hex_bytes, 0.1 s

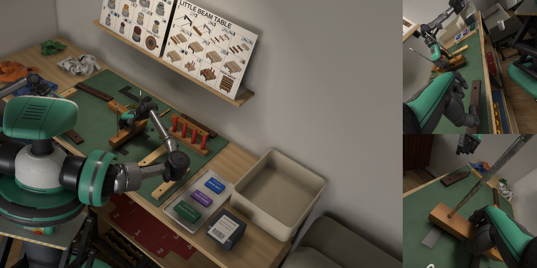R -171 1337 1437, -1 100 -1, -83 -1 56, 33, tips 16 24 124, 21 71 125, 4 71 125, -13 71 122, -27 70 109. L -481 1291 1418, 0 100 0, -97 0 24, 26, tips 16 -18 106, 16 -76 108, 6 -43 74, -10 -40 66, -21 -39 60. Base. Camera 2232, 9 67 74, 99 -14 0

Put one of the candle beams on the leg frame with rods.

8067EF7FA800802830D20800800800800800800800800800800800800800800800800800800800800800B8C800800800800800800800800800800800800800800800800800800
